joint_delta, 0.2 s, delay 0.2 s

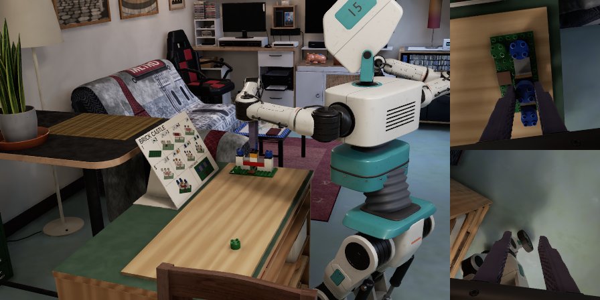R joints 136 92 -114 133 -75 108 -97, 280 -370 194, 0 0 -100, -63 -78 0, 44. L joints 92 13 -87 63 -90 94 81, 565 75 133, 0 0 -100, 52 -86 0, 30. Torso joints 334. Base. Camera -897 1406 803, 74 -59 -33, -64 -77 -4

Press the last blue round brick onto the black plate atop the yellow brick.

L497502499502498497499490 B500500500
